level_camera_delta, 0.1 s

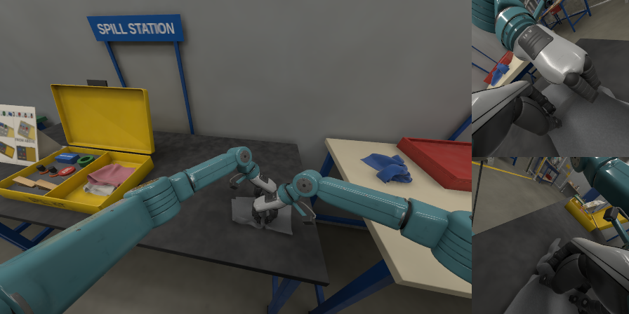R 94 514 310, 0 100 0, -98 0 18, 0, tips 16 35 124, 21 51 123, 8 49 125. L 110 513 390, 0 100 1, -98 0 18, 0, tips 16 -35 125, 21 -50 125, 2 -46 125. Base. Camera 530, 0 60 80, 100 0 0

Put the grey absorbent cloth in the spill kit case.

R501492499499500500500t503531486i499485492m497489494 L499493500500500500501t503466485i498520490m503509494 B500500500
